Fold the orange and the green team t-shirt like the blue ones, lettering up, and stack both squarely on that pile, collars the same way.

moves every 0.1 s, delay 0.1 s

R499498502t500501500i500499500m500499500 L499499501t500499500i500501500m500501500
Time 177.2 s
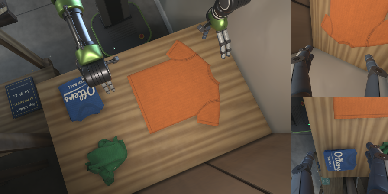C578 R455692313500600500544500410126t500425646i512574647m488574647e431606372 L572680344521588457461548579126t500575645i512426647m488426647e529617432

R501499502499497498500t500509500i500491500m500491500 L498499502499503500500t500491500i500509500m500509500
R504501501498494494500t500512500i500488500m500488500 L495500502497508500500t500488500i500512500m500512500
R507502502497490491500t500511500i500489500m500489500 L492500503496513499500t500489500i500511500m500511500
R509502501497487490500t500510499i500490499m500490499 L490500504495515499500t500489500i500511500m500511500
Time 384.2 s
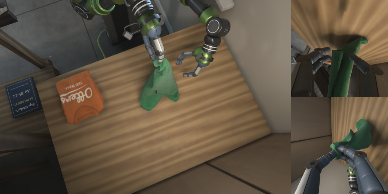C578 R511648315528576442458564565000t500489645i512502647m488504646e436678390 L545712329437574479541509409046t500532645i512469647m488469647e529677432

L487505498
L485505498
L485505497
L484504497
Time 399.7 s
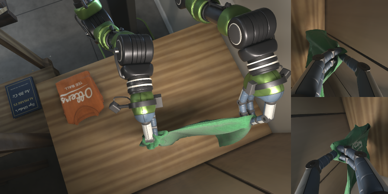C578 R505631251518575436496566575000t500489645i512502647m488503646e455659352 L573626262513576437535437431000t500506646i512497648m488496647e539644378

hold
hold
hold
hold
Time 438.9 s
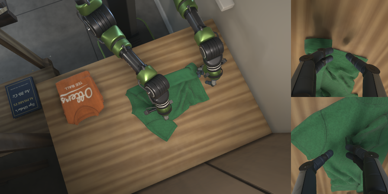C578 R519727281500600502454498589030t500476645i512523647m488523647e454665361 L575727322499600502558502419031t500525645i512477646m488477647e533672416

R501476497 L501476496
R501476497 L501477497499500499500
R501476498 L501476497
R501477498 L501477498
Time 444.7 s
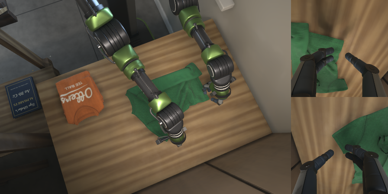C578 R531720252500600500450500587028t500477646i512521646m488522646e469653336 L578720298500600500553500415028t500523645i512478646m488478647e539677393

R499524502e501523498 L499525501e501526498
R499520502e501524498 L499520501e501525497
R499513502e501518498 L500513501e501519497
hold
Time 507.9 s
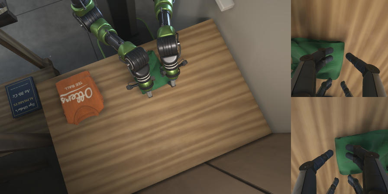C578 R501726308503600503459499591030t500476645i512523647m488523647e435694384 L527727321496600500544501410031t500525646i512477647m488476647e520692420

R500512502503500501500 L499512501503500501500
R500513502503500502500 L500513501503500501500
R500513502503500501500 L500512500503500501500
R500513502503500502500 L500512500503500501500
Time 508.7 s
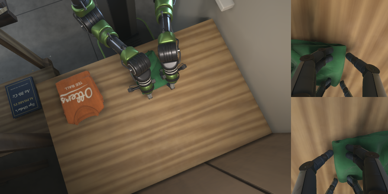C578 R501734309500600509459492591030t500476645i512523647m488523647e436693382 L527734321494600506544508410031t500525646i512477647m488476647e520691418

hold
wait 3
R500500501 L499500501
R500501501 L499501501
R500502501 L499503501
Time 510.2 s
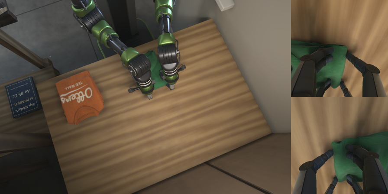C578 R501736309499600510459491591030t500476645i512523647m488523646e436693382 L527736321494600506544508410030t500525646i512477647m488478646e520691419

R500502501 Lt500499500
L500502501
Lm500499500
hold
Li500499500
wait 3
Lm500499501
Lt500499500
R499501501t500504500i500495500m500496500 L499502502t500495500i500504501m500504501
R499501503 L498502504i500504500m500505500
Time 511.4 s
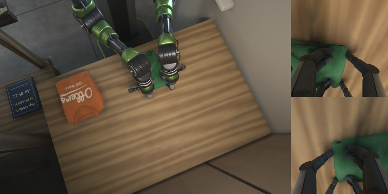C578 R501736309499600510459491591029t500476645i512523647m488523646e436693382 L527736321494600506544508410029t500523646i512477646m488477647e520691419

R498501504t500504500i500495500m500496500 L498503505t500495500i500505500m500505500
R498501504t500504500i500495500m500496500 L498503505t500495500i500506500m500506500
R498502504t500505500i500495500m500496500 L498502505t500495500m500505500
R498502504i500495500m500496500 L498502505t500495500i500505500m500505500
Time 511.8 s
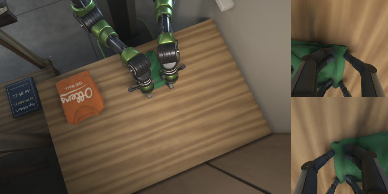C578 R500736310499600510459491591020t500481645i512518647m488518646e435694383 L526736322493600506544508410018t500518646i512482647m488482647e520692420

R498502505t500505500i500495500m500496501 L498502505t500494500i500505500m500505500
R497502505t500505500i500495500m500496501 L498502505t500494500i500505500m500505500
Rt500505500i500495500m500496500 Lt500494499i500505500m500505500
R498502503t500505500i500495500m500495500 Lt500498499i500505500m500505500
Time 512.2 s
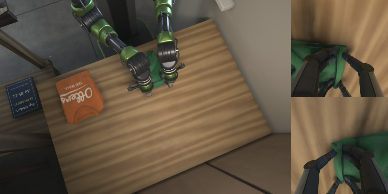C578 R500736311499600510459491591010t500486646i512513647m488513647e435694384 L526736323494600506544508410010t500514647i512486647m488486647e520692421

Rt500506500i500495500m500495500 Li500505500m500506500
Rt500501499i500494499m500495500 Lt500498499i500506500m500506500
Rt500501499i500493500m500494500 Li500506499m500507499
Ri500493499m500493499 Li500507499m500502499
Ri500498499m500493499 L500503501i500502499m500503499
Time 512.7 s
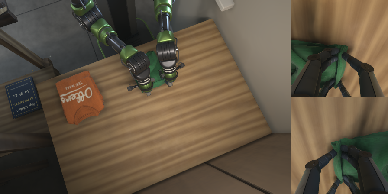C578 R499736312499600510459491591007t500485646i512509648m488508648e435694384 L526736323494600506544508410007t500515646i512491647m488489647e520692421

Ri500497499m500498499 Lt500488495i500509496m500510496
Rt500512495i500490496m500491496 L500502501t500480490i500515493m500517493
R499502500t500520491i500483493m500485493 Lt500475487i500519491m500520490
Rt500525487i500479490m500480490 Lt500478488
hold
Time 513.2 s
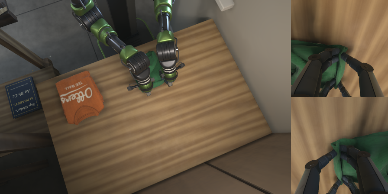C578 R500736311499600510459491591002t500488645i512507647m488507647e435694384 L526736323494600506544508410001t500511645i512492646m488492646e520692421

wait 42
R499498501499500500500 L500498501
R499494501498500499500 L500494502499500500500
R499489502 L499490502
R498486502498500499500 L499487503498500499500
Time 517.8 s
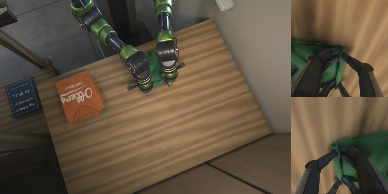C578 R499735311500600509459492591001t500488645i512506646m488507647e434694385 L526735323493600506544508410001t500511645i512492646m488493646e520692422

R498483503498500499500 L498484504498500499500
R498482503497500499500 L499482504498500499500
R499480504 L498481504498500499500
R498479504497501499500 L498479505497500499500
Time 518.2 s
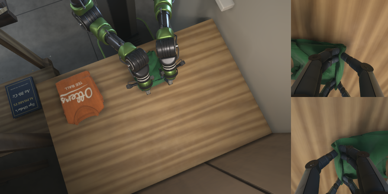C578 R499730312501600506459495591001t500488645i512506646m488507647e433694386 L525730324494600504544506410001t500511644i512492646m488493646e519693423

R498477505 L497477506497500499500
R497475507497500499500 L497475507497500499500
R496473508497500499500 L497472508497500499500
R496472508497500499500 L497471509497500499500
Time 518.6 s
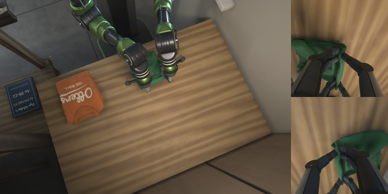C578 R498723313502600503459498591001t500488645i512506646m488507647e433695386 L525723326496600500544502410001t500511645i512492646m488493646e519693424

R496471508497500498500 L496470509497500498500
R496471508 L496470509
R496471508497500499500 L497470508498500498500
R497471507497500499500 L497470507498500499500
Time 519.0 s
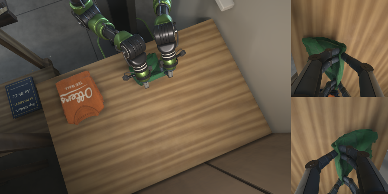C578 R497714316504600500459501591001t500488645i512506646m488507647e432695387 L523714328497600497544499410001t500511645i512492646m488493646e518693425

R498471505497500499500 L498471506497500499500
R498472504497500499500 L498473504497500499500
R498473503498501499500 L499474503497500499500
R499475502498501499500 L500475501
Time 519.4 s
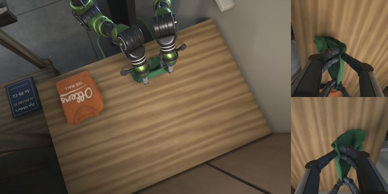C578 R497705317505600497459505591001t500488645i512506646m488507647e434694386 L523705330499600494544495410001t500511645i512492646m488493646e518693423

R500476501498501499500 L500476501498500499500
R500477500498501499500 L500476500498500499500
R500477499498501499500 L500477500498500498500
R500477499498501499500 L501477499497500498500
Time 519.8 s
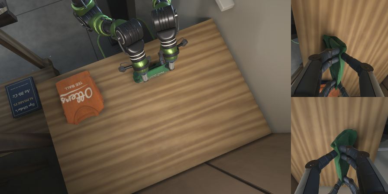C578 R496697317506600495460507591001t500488645i512506646m488507647e436694384 L523697330500600492544493410001t500511645i512492646m488493646e518692420

R501478498498500499500 L501478499
R502478497497500499500 L502478498497500499500
R502479496497501499500 L502479497
R502480496m500482491 L503481496498500499500
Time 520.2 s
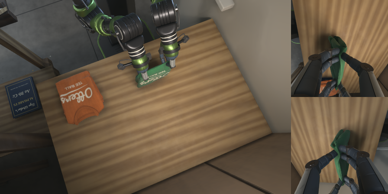C578 R497690316507599492461510591001t500489645i512506646m488507647e439693381 L523690329501599489544490411001t500511645i512492646m488493646e518691417

R501485497498501499500 L502486497
L501492499
hold
hold
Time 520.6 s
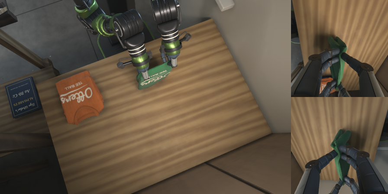C578 R497686315508599490462512592001t500489645i512506646m488507647e441692380 L524686328502599488544488411001t500511645i512492646m488493646e518690415

hold
hold
hold
hold
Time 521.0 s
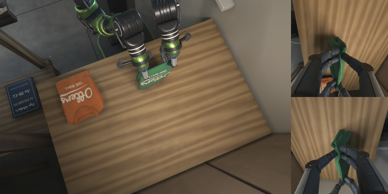C578 R497686315508599490462512592001t500489645i512506646m488507647e441692380 L524686328502599488543488411001t500511645i512492646m488493646e518690415

hold
R500497501 L500497501
R500492501e500493499 L500492501e500493500
R500484501e500484499 L500484501e500485500
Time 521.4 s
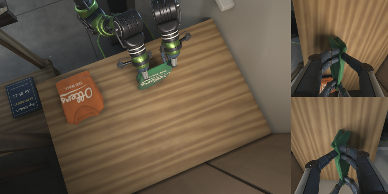C578 R497685315508599490462512592001t500489645i512506646m488507647e441692380 L524686328502599488543488411001t500511645i512492646m488493646e518690414

R499475501e500476499 L500475501e500476500
R499467501e502471497 L500467502e500471497
R499466501e503470497 L500465502e500470497
R500466501e503470497 L500466501e500470497
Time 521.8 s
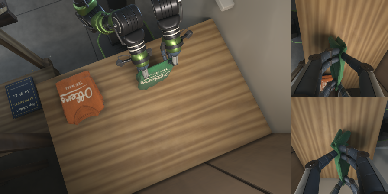C578 R497678315508599490462512592001t500489645i512506646m488507647e442683379 L524678328502599488543488411001t500511645i512492646m488493646e518681414

R500470501e501471499 L500470501e500471499
R500471501e500471499 L500471501e500472500
R499472501e500472500 L499472501e500472501
R499472501e500472500 L499472501e500472501
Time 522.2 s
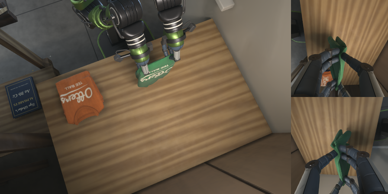C578 R498668315508599490462512592001t500489645i512506646m488507647e442674379 L524668328502599488544488411001t500511645i512492646m488493646e518672414

R499472501e499472500 L499472501e500472501
R500475501e498472502 L500475501e500473503
R500482501e497477503 L500482501e501478505
hold
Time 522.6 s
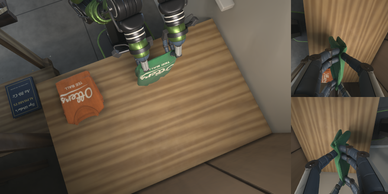C578 R497659315508599490462512592001t500489645i512506646m488507647e441665379 L524659328502599488543488411001t500511645i512492646m488493646e517663414

hold
hold
hold
hold
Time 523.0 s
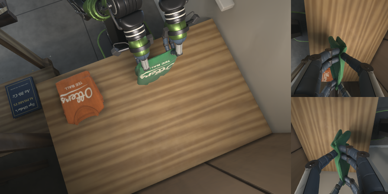C578 R498658315508599490462512592001t500489645i512506646m488507647e441664380 L524658328502599488544488411001t500511645i512492646m488493646e518662415

hold
hold
hold
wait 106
B500498500
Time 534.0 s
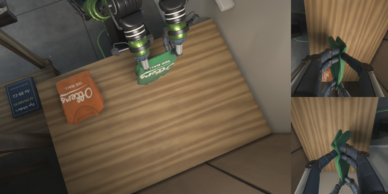C578 R498658315508599490462512592001t500489645i512506646m488507647e441664380 L524658328502599488543488411001t500511645i512492646m488493646e518662415

B498491500
B495480500
B492467500
B490457500
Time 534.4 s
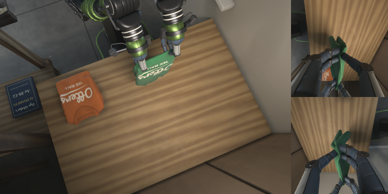C578 R492658313508599490462512591001t500489645i512506646m488507647e434664378 L519658326501599488544488411001t500511645i512492646m488493646e510662413

B487448500
B486441500
B485436500
B484434500
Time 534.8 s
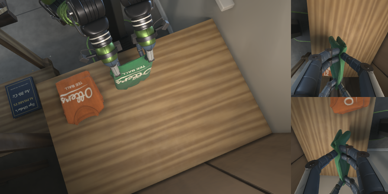C578 R467658308508599490462512592001t500489645i512506646m488507647e410664373 L493658320502599488543488411001t500511645i512492646m488493646e487662408

B484435500
B485437500
L500499502 B486440500
B487446500
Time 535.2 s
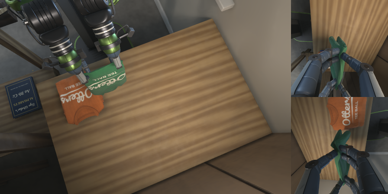C578 R441658301508599490462512592001t500489645i512506646m488507647e384664366 L467658314502599488543488411001t500511645i512492646m488493646e461662401

B489454500
R502499502500500500500 B491464500
B494475500
B497487500
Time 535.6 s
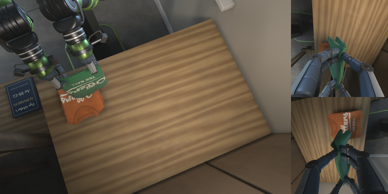C578 R424658297509599490462512592001t500489645i512506646m488507647e368664363 L451658310503599488543488411001t500511645i512492646m488493646e445662398

hold
hold
hold
hold
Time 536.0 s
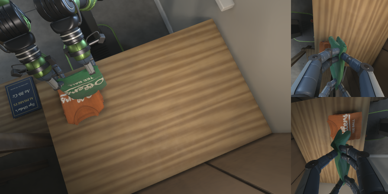C578 R425658298508599490462512591001t500489645i512506646m488507647e368664362 L452658310502599488544488411001t500511645i512492646m488493646e444662398

hold
hold
hold
hold
